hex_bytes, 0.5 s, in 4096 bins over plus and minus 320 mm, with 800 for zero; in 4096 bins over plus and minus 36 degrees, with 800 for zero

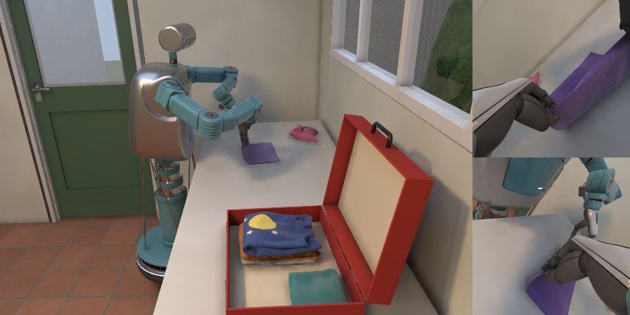R 11 631 1731, 0 100 0, -26 0 96, 0, tips 15 39 126, 23 49 125, 4 53 127. L 9 645 1958, 0 100 0, -100 0 0, 2, tips 15 -41 122, 21 -58 125, 5 -59 125. Base. Camera 749, -2 38 92, 100 5 0

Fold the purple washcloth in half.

72E7C9835800800800FF3800800800800800800800800800803726833800800800FFF800800800800800800800800800800800800
